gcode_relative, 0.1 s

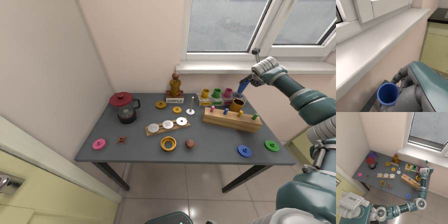R 637 -634 169, 62 2 -79, 2 -100 -1, 28, tips 15 16 125, 15 75 126, 7 44 72, -10 41 64, -21 39 58. Base. Head -13 44. Camera 133 -25 518, 70 -16 -70, -22 -97 0

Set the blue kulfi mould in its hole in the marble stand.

G91 G1 X3.1 Y-2.9 Z-8.1 A-0.1 B0.1 C0.4 S24.9
